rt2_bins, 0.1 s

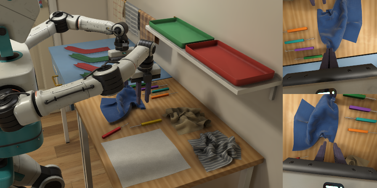R 572 -37 834, 1 13 -99, 100 -2 0, 28. L 560 150 831, 0 -17 -99, -100 1 0, 2. Base. Camera 96 -1138 1554, 34 80 -50, 92 -39 0

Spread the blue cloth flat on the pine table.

0 128 131 125 125 128 125 200 128 128 127 121 129 129 250 128 128 128
